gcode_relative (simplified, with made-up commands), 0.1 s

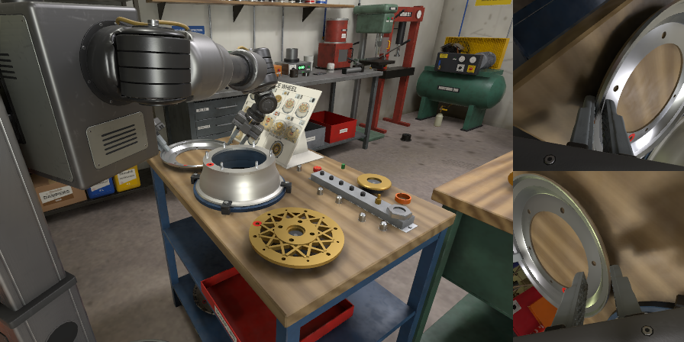R 647 -37 66, -17 55 -82, 24 -78 -57, 28. L 563 241 23, 16 -56 -82, 24 -78 58, 10. Base. Camera -295 -621 477, 80 42 -43, 46 -89 -1

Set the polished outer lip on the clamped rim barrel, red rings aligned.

T1 G91 G1 X-0.3 Y0.1 Z-0.4 A0.0 B0.1 C-0.3 S27.6
T2 G91 G1 X0.0 Y0.0 Z0.0 A0.0 B0.0 C0.0 S0.0
